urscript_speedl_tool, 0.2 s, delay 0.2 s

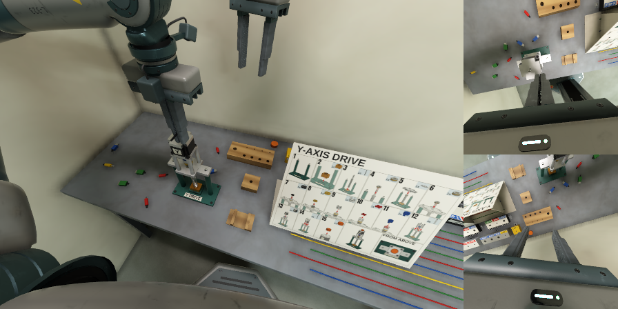R 56 210 491, -1 100 -1, -73 0 69, 60. L -121 292 299, 0 100 0, 93 0 -37, 3. Base. Head 9 50. Camera 1397, 0 77 64, 100 0 0

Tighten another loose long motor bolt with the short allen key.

speedl(in_tool([0.000, 0.000, 0.000, 0.00, 0.00, 0.00]), a=5) # right
rq_move(135) # right
speedl(in_tool([0.000, 0.000, 0.000, -0.01, -0.01, 0.62]), a=5) # left
rq_move(254) # left
set_base([0.000, 0.000, 0.00])
set_head([0.00, 0.00])
